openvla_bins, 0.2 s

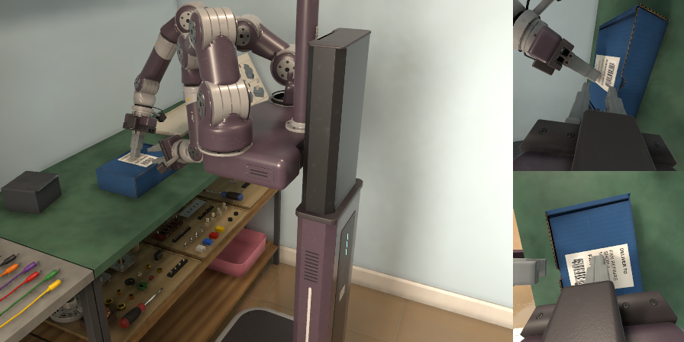R -391 -57 1556, -18 98 5, -90 -19 39, 0. L -315 -51 1500, -73 4 68, 31 91 27, 29. Base. Camera 731, 0 -90 -44

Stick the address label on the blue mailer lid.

131 135 129 128 128 128 0 120 129 109 123 142 130 101 128 128 128
